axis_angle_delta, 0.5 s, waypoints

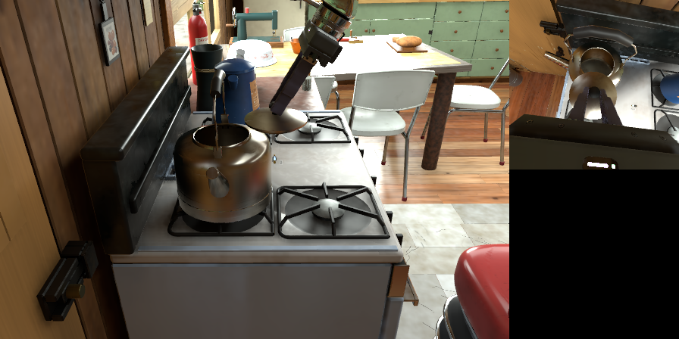R 179 608 253, 0 51 -86, 100 0 0, 27. Camera -630 631 555, 87 3 -49, 2 -100 -2

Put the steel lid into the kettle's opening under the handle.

position: -0.2 7.0 -1.0; rotation: 0.98 -0.16 0.08 0.3; gripper: 0.0
